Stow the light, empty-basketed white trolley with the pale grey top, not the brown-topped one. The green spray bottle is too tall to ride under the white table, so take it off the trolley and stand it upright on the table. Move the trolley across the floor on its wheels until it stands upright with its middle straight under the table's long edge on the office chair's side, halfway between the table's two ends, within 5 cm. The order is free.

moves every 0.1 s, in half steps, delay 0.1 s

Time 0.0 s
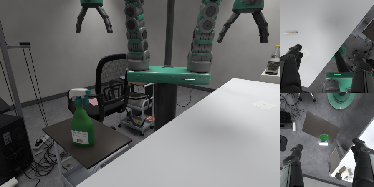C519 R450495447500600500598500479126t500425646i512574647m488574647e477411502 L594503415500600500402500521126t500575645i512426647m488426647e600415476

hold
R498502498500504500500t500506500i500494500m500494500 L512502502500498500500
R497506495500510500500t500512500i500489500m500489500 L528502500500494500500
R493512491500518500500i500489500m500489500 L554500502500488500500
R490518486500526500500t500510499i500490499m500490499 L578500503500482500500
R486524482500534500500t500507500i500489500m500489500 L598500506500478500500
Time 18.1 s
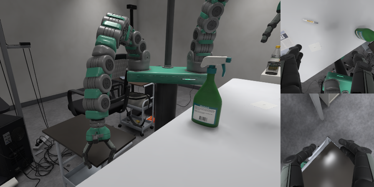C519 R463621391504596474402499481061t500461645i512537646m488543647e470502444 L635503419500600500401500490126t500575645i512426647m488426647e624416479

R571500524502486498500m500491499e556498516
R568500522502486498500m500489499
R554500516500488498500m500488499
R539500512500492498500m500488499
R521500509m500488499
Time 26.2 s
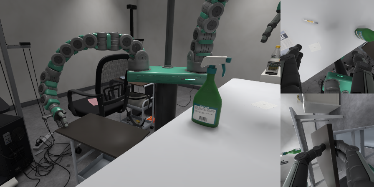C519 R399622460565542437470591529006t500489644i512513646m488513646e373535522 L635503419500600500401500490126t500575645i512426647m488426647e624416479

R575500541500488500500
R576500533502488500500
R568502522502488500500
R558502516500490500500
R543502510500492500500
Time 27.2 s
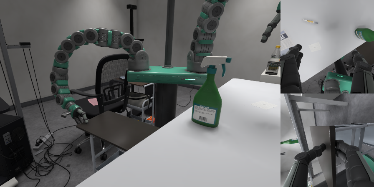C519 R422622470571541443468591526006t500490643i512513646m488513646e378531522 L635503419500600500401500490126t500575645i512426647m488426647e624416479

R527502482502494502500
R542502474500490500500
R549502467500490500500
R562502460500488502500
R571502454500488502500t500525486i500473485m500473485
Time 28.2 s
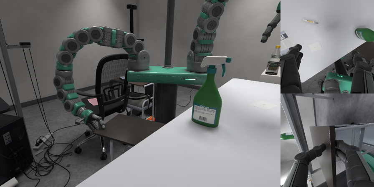C519 R451622454580541456464591520006t500490643i512513646m488513646e392530497 L635503419500600500401500490126t500575645i512426647m488426647e624416479

R590502479500488502500e564496432
R589502486500488500500e563498438
R594502491500490500500t500525488i500472485e570498435
R597502498500490500500e573498428 L500500500
R571502500500494500500e560496434
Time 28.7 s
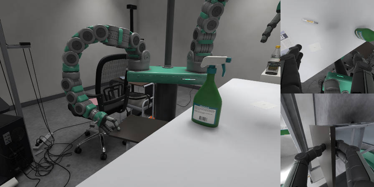C519 R473622450583542464462591517006t500489644i512513646m488513647e404531487 L635503419500600500401500490126t500575645i512426647m488426647e624416479

R538502501498496502500e544494448
R526502504
R520502503
hold
hold
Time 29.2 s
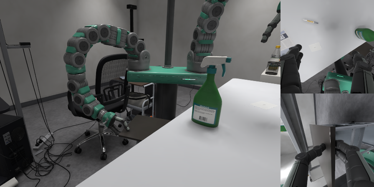C519 R482622450584542465461591515006t500489644i512513646m488513647e414530477 L635503419500600500401500490126t500575645i512426647m488426647e624416479

R498502502502498502500 L500500500
R498502502
hold
hold
R511502506500496502500t500525486i500472484m500472484
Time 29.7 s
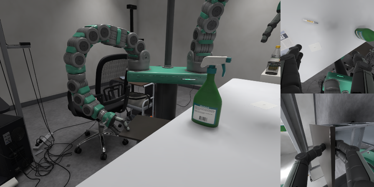C519 R482622450584542465461591516006t500489644i512513646m488513647e414530477 L635503419500600500401500490126t500575645i512426647m488426647e624416479

R525502510
R542502514502492500500
R554502516502490502500
R568502520500486502500
R577502523500484502500
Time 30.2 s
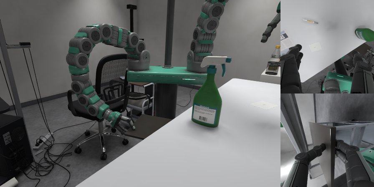C519 R494622453586542470461591513006t500489644i512513646m488513647e421531473 L635503419500600500401500490126t500575645i512426647m488426647e624416479

R583502526502482502500
R587502527502478500500
R585500524500478500500
R577500523500480502500e581498457
R566500520500482502500e576496462
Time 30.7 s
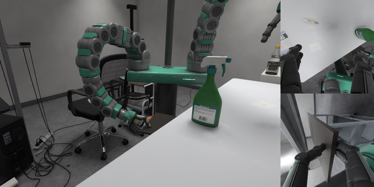C519 R513622459589542483459591508006t500489644i512513646m488512647e435532464 L635503419500600500401500490126t500575645i512426647m488426647e624416479

R554500516500484502500
R541500512500486502500t500525487m500472483
R529500508500488502500
R516500504
hold
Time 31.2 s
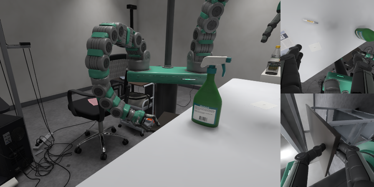C519 R524622463590542493458591503006t500489644i512513646m488512647e449531458 L635503419500600500401500490126t500575645i512426647m488426647e624416479

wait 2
Rt500513495i500485494m500485493
Rt500501500i500499500m500499500
Rt500499500i500501500m500501500
Rt500498500i500501500m500501500
Rt500498499i500501499m500501499
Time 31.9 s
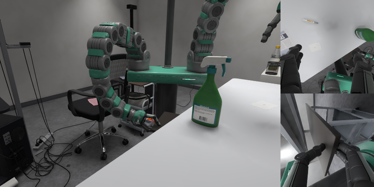C519 R525622463590542493458591503010t500487645i512515647m488514647e449531457 L635503419500600500401500490126t500575645i512426647m488426647e624416479

Rt500498499i500502499m500502499
Rt500491500i500509499m500509499
Rt500487501i500510500m500510500
Rt500490501i500508500m500508500
Rt500495501i500504501
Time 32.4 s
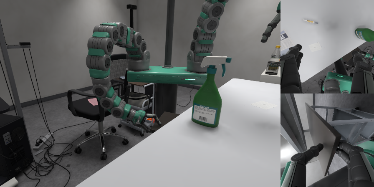C519 R525622463590543494458590503029t500477645i512523646m488523647e450531457 L635503419500600500401500490126t500575645i512426647m488426647e624416479

hold
hold
R490498501t500494500i500506500m500506500
R473494502t500488500i500511500m500512500
R451488503t500488500i500512500m500512500
R431482504
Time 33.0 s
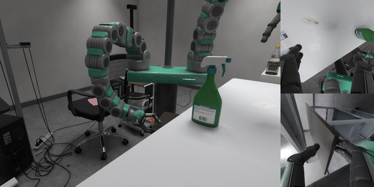C519 R522621463590543494458590503043t500469646i512530647m488529647e448530458 L635503419500600500401500490126t500575645i512426647m488426647e624416479

R420470509
R419456515
R426446520
R436442523
R449446521e474448529
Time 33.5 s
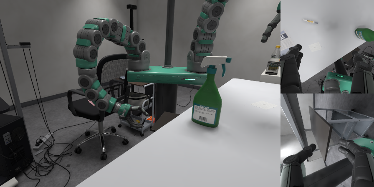C519 R502612466590543493457590503059t500461645i512538647m488537647e432519467 L635503419500600500401500490126t500575645i512426647m488426647e624416479

R465460515e485462520
R480478509e490482511
R492492503e495494503
hold
hold
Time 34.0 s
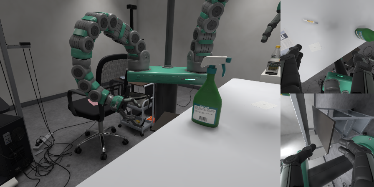C519 R494603470590543494457590503059t500461645i512538647m488537647e427510472 L635503419500600500401500490126t500575645i512426647m488426647e624416479

hold
hold
hold
hold
hold
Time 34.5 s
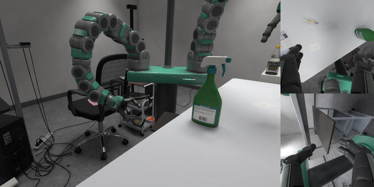C519 R494603470590543494458590503059t500461645i512538647m488537647e427510472 L635503419500600500401500490126t500575645i512426647m488426647e624416479

hold
hold
hold
hold
hold
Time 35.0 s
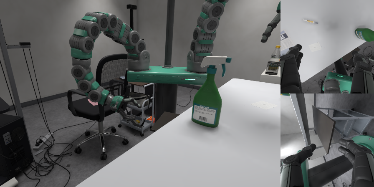C519 R494603470590543494458590503059t500461645i512538647m488537647e427510472 L635503419500600500401500490126t500575645i512426647m488426647e624416479

done
